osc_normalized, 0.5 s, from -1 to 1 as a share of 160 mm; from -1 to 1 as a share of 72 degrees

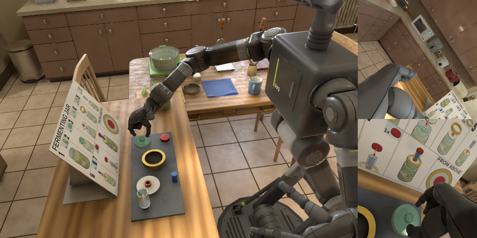R 578 -162 961, 0 0 -100, 94 -33 0, 25, tips 15 19 124, 15 75 125, 6 43 75, -10 41 66, -21 39 60. L 318 443 1238, 63 -77 -9, -75 -64 19, 96, tips 15 12 123, 21 -106 124, 4 -106 125, -13 -107 122, -28 -104 102. Base. Camera 521 725 1718, -10 -78 -62, -99 16 -5

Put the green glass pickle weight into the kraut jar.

[-0.008, -0.002, -0.135, 0.000, 0.000, 0.000, 0.68, 0.002, 0.038, 0.000, 0.001, -0.048, 0.004, 0.000, 0.000, 0.000, 0.000, 0.000, 0.000, 0.000, 0.000, 0.000, -0.002, 0.001, 0.000, 0.000, 0.000, 0.000, -1.00, 0.000, 0.000, 0.000, 0.000, 0.000, 0.000, 0.000, 0.000, 0.000, 0.000, 0.000, 0.000, 0.000, 0.000, 0.000, 0.000, 0.000, 0.000]
